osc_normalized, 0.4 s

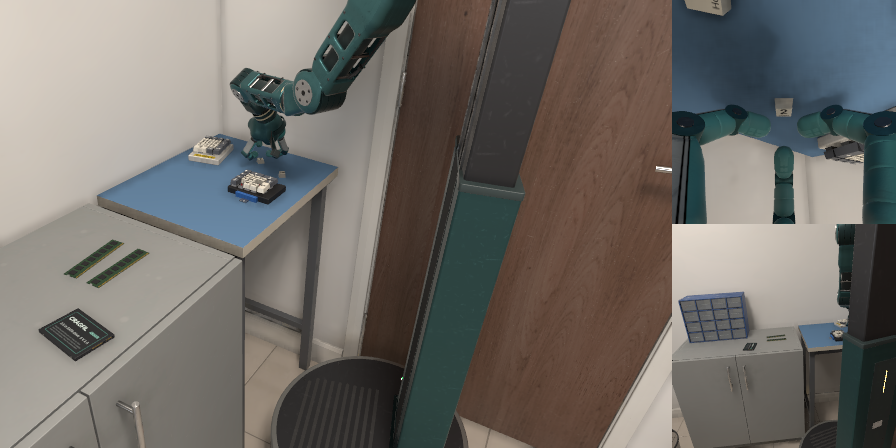R 427 -369 29, 27 -42 -87, 96 10 25, 28, tips 0 -22 137, 19 11 136, -19 11 136. Base. Camera 43 939 632, 10 -85 -52, -98 -17 9

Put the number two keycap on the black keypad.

[0.026, -0.039, -0.094, 0.000, 0.000, 0.000, 0.62, 0.000, 0.000, 0.000, 0.000, 0.000, 0.000, 0.000, 0.000, 0.000, 0.000, 0.000, 0.000]
